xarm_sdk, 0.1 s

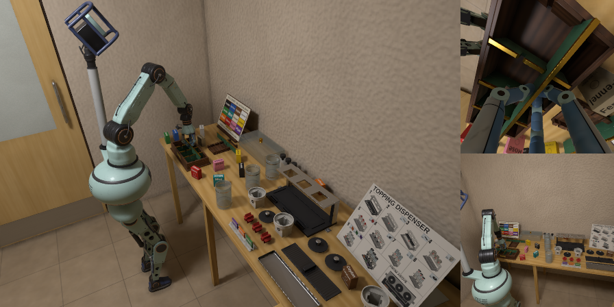R 431 154 58, -1 -11 -99, 100 2 -2, 0, tips 0 -13 145, 3 3 145, -7 3 144. Base. Camera -160 -1641 1130, 38 76 -53, 88 -47 -5
arm.set_servo_cartesian([431.1, 153.8, 58.1, -179.1, 6.0, 91.1])
arm.set_gripper_position(2)
arm.move_thumb(0.0, -12.6, 145.5)
arm.move_index(3.0, 3.3, 145.1)
arm.move_middle(-6.8, 3.3, 144.3)
base.move(0.0, 0.0, 0.0)

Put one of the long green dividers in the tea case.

arm.set_servo_cartesian([431.1, 153.8, 40.1, -179.1, 5.9, 91.1])
arm.set_gripper_position(139)
arm.move_thumb(0.0, 10.1, 130.6)
arm.move_index(-22.3, -12.7, 120.9)
arm.move_middle(20.1, -11.5, 121.6)
base.move(-0.1, 0.1, 0.0)
